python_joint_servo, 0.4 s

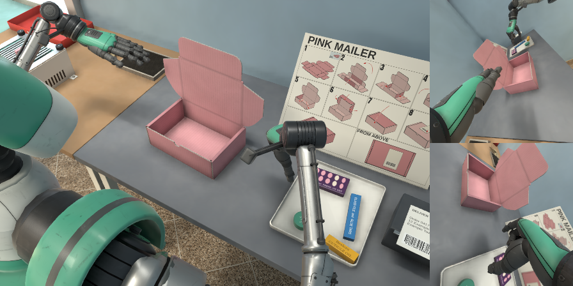R joints 35 65 -11 117 78 -75 -19, 500 -284 130, 13 -12 -98, 67 74 0, 57, tips 15 -1 125, 15 99 126, 6 43 74, -10 41 66, -21 39 60. L joints 50 44 -7 93 93 -94 -45, 533 257 180, 8 -23 -97, -33 91 -25, 29, tips 56 -104 75, 27 -143 97, 4 -153 102, -18 -145 97, -40 -123 85. Torso joints 194. Base. Camera -38 -479 783, 57 40 -72, 54 -84 -5
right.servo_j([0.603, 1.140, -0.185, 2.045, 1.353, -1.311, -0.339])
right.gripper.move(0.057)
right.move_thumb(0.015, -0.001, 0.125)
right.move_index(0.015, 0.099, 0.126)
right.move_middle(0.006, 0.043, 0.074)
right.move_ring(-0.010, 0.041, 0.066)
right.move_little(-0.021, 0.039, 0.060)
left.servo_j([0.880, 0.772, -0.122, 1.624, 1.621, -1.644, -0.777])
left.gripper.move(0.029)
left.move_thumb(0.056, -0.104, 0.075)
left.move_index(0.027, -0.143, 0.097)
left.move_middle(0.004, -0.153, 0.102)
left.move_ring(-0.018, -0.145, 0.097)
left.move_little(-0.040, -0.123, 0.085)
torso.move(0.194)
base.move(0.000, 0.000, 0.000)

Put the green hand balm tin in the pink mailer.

right.servo_j([0.034, 1.136, 0.334, 2.121, 1.390, -1.241, -0.632])
right.gripper.move(0.044)
right.move_thumb(0.015, 0.007, 0.125)
right.move_index(0.015, 0.086, 0.126)
left.servo_j([0.877, 0.771, -0.123, 1.625, 1.619, -1.643, -0.779])
left.gripper.move(0.030)
left.move_thumb(0.057, -0.104, 0.075)
left.move_middle(0.005, -0.153, 0.102)
left.move_ring(-0.018, -0.145, 0.098)
left.move_little(-0.040, -0.124, 0.083)
torso.move(0.196)
